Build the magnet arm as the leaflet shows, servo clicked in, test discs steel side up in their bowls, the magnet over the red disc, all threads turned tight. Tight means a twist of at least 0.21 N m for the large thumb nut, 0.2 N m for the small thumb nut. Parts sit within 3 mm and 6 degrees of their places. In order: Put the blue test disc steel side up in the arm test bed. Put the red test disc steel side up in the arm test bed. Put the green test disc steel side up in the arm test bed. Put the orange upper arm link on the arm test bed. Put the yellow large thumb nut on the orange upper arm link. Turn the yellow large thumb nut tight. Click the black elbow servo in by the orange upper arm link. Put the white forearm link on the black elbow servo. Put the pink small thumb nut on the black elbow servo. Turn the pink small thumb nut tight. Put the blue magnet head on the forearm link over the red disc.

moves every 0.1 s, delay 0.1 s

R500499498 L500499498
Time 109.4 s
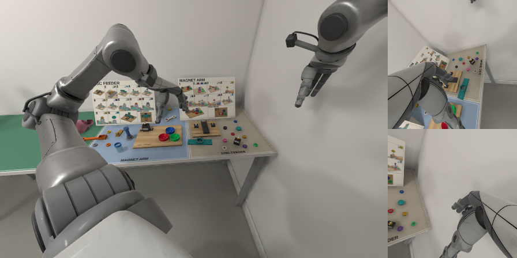C538 R588549356500600500570500572104t509490633i525612635m507613635r489613631e603505256 L478565355500600500430500428103t509510633i525388635m507387635r489387631e385557338 E544537

R500497498 L500497498
R500493498e499496502 L500493499e500494500
R500487498e499489502 L500487499e500488500
R500482498e499484502 L500482498e500483500
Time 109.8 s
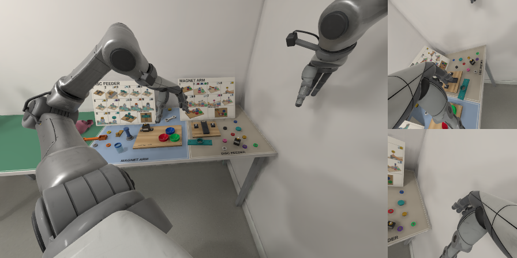C538 R588548356500600500570500572104t509490633i525612635m507613635r489613631e603506256 L478565355500600500430500428103t509510633i525388635m507387635r489387631e385558338 E544537

R500477498e498481502 L500477498e500479500
R500474498e498480502 L500474498e501477501
R500475498e498480502 L500475498e501477501
R500478499e498481503 L500478498e500479500
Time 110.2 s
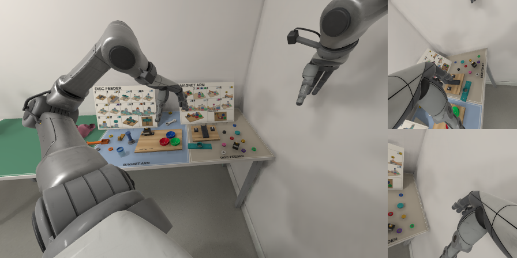C538 R588547356500600500570500572104t509490633i525612635m507613635r489613631e603505256 L478563355500600500430500428103t509510633i525388635m507387635r489387631e385557338 E544537

R500480499e499482503 L500479498e500480500
R500479498e499481502 L500479499e500480500
R500480498e499481502 L500480499e500480500
R500480498e499481502 L500480498e500480500
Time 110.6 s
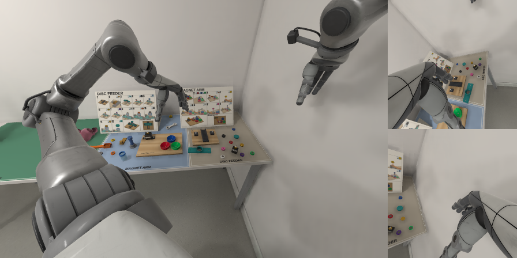C538 R588547356500600500570500572104t509490633i525612635m507613635r489613631e603505256 L478563355500600500430500428103t509510633i525388635m507387635r489387631e386557338 E544537

R500479498e499482502 L500479498e500480500
R500478498e499482502 L500478498e500480500
R500479498e499482502 L500479498e500480500
R500480498e499482502 L500480498e500480500
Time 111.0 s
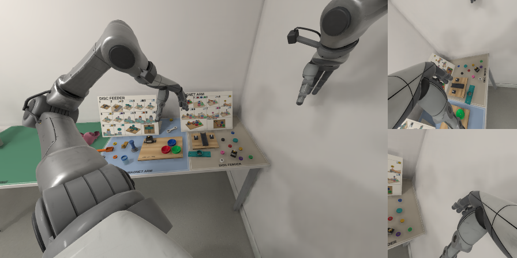C538 R588547356500600500570500572104t509490633i525612635m507613635r489613631e603505256 L478563355500600500430500428103t509510633i525388635m507387635r489387631e386557338 E544537

R500480498e499482502 L500480498e500480500
R500480498e499482502 L500480498e500481500
R499480498e499482502 L500479498e500480500
R499480498e499482502 L500480498e500480500
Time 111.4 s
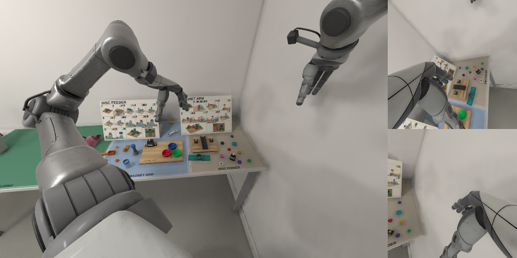C538 R588547356500600500570500572104t509490633i525612635m507613635r489613631e603505256 L478564355500600500430500428103t509510633i525388635m507387635r489387631e385557338 E544537

R500483498e500483503 L500483498e499483499
R501488498e501487503 L500488498e499487498
hold
hold
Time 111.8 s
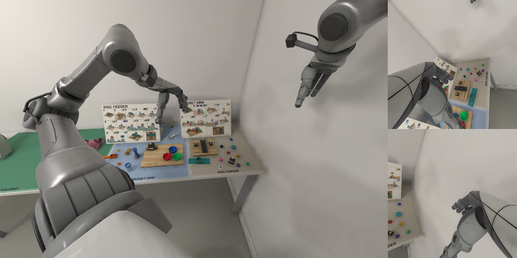C538 R588549356500600500570500572104t509490633i525612635m507613635r489613631e603506256 L478566355500600500430500428103t509510633i525388635m507387635r489387631e385558338 E544537

R500499498
hold
hold
hold
B502503505
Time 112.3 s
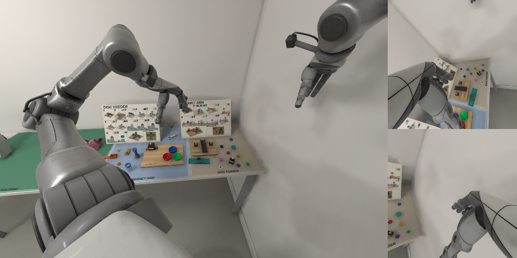C538 R588549356500600500570500572104t509490633i525612635m507613635r489613631e604505256 L478566354500600500430500428103t509510633i525388635m507387635r489387631e385557338 E544537

B506509514
B510515524
B514522535
B518528544
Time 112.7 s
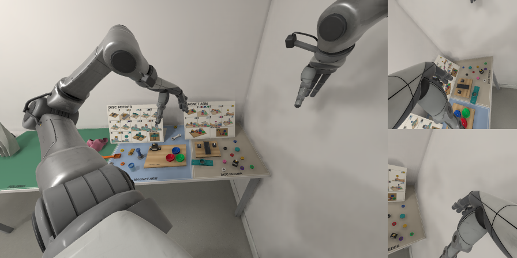C538 R588549357500600500570500572104t509490633i525612635m507613635r489613631e602505258 L477565355500600500430500428103t509510633i525388635m507387635r489387631e384558339 E544537

L497500501 B522534553
B524539561
B526543567
B528546571
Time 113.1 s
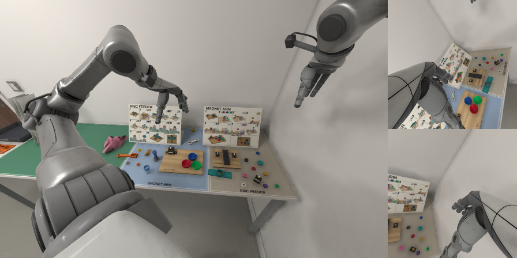C538 R587549356500600500570500572104t509490633i525612635m507613635r489613631e602505257 L477566355500600500430500428103t509510633i525388635m507387635r489387631e384558338 E544537

B529548575
B529550578
B530551579
B530550577
